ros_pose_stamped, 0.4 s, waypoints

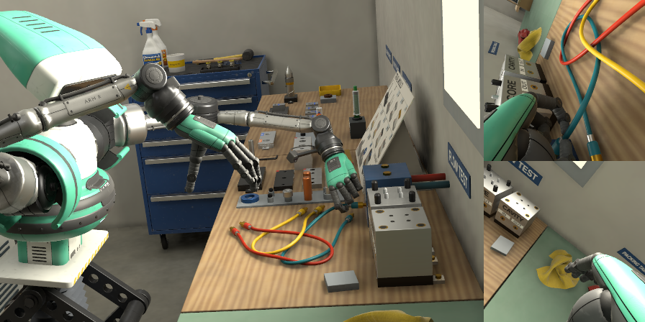R 435 -263 1144, 0 0 -100, 100 0 0, 96, tips 15 -12 123, 21 106 124, 4 106 125, -13 107 122, -28 104 102. L 667 236 892, 42 -3 -91, 7 100 0, 0, tips 19 -36 106, 24 -54 108, 6 -45 62, -10 -43 55, -22 -42 50. Base. Camera 643 -1457 1537, -13 95 -28, 99 11 -10
right_pose: {position: {x: 0.4351, y: -0.2627, z: 1.1435}, orientation: {x: 0.707, y: 0.707, z: 0.001, w: 0.001}}
right_gripper: {position: 0.0960}
right_thumb: {thumb_x: 0.0149, thumb_y: -0.0120, thumb_z: 0.1231}
right_index: {index_x: 0.0211, index_y: 0.1056, index_z: 0.1242}
right_middle: {middle_x: 0.0040, middle_y: 0.1063, middle_z: 0.1253}
right_ring: {ring_x: -0.0125, ring_y: 0.1067, ring_z: 0.1216}
right_little: {little_x: -0.0281, little_y: 0.1043, little_z: 0.1022}
left_pose: {position: {x: 0.6669, y: 0.2359, z: 0.8922}, orientation: {x: 0.036, y: 0.976, z: -0.009, w: 0.214}}
left_gripper: {position: 0.0000}
left_thumb: {thumb_x: 0.0187, thumb_y: -0.0357, thumb_z: 0.1057}
left_index: {index_x: 0.0243, index_y: -0.0542, index_z: 0.1080}
left_middle: {middle_x: 0.0063, middle_y: -0.0452, middle_z: 0.0622}
left_ring: {ring_x: -0.0100, ring_y: -0.0432, ring_z: 0.0554}
left_little: {little_x: -0.0219, little_y: -0.0418, little_z: 0.0504}
base: {forward: 0.0000, left: 0.0000, turn_left: 0.000}

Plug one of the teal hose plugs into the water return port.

right_pose: {position: {x: 0.4371, y: -0.2628, z: 1.1426}, orientation: {x: 0.707, y: 0.707, z: 0.000, w: 0.000}}
left_pose: {position: {x: 0.6840, y: 0.2377, z: 0.8922}, orientation: {x: 0.035, y: 0.976, z: -0.009, w: 0.215}}
left_thumb: {thumb_x: 0.0200, thumb_y: -0.0540, thumb_z: 0.0956}
left_index: {index_x: 0.0224, index_y: -0.0374, index_z: 0.0963}
left_middle: {middle_x: 0.0063, middle_y: -0.0446, middle_z: 0.0624}
left_ring: {ring_x: -0.0101, ring_y: -0.0430, ring_z: 0.0554}
left_little: {little_x: -0.0214, little_y: -0.0416, little_z: 0.0506}
